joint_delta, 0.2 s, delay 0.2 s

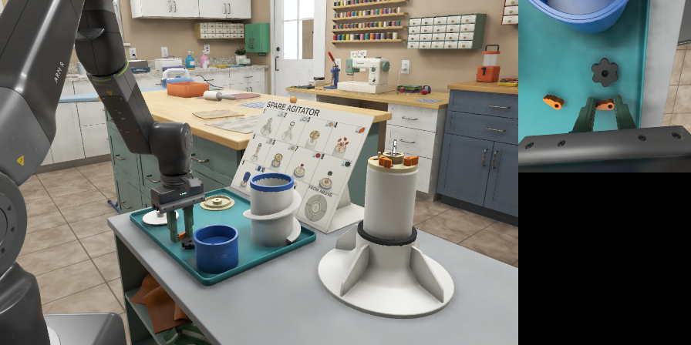R joints 9 54 90 0 36 132, 534 -138 19, 0 0 -100, -63 78 0, 28. Torso joints 453. Base. Camera -296 -319 437, 95 0 -31, -1 -100 -2

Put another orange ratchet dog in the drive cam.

R503481504501511494496 B500500500
